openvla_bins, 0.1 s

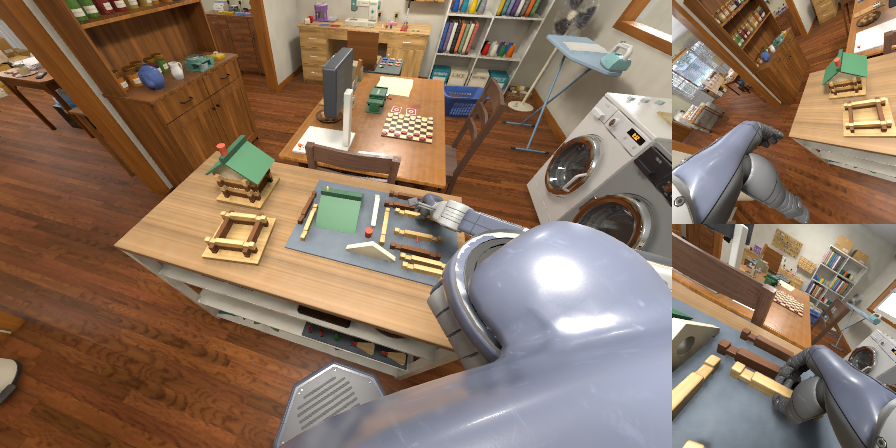R 300 -35 812, -13 41 90, 31 -85 43, 11, tips 15 33 124, 24 60 125, 6 59 125, -9 41 58, -21 39 53. L -474 10 270, 0 63 78, 47 69 -55, 96, tips 15 12 123, 21 -106 124, 4 -106 125, -13 -107 122, -28 -104 102. Base. Head -28 51. Camera 645, 0 -62 -78

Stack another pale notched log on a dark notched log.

128 127 127 128 128 128 0 128 128 128 128 128 128 128 128 128 127 129 127 128 128 128 128 128 128 128 128 128 255 128 128 128 128 128 128 128 128 128 128 128 128 128 128 128 128 128 128 128 128
